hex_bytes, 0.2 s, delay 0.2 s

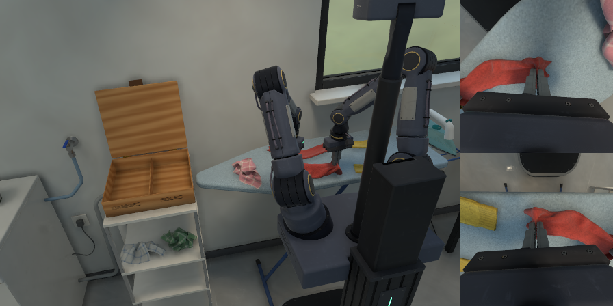R 395 803 1158, 0 100 0, -96 0 -27, 3. L 203 803 1189, 0 100 0, -84 0 54, 3. Base. Camera 1745, -4 53 85, 100 7 0

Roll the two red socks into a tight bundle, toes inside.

69A7B67C17FD8057B8FEF7028B07B68078037DCFFF800800800
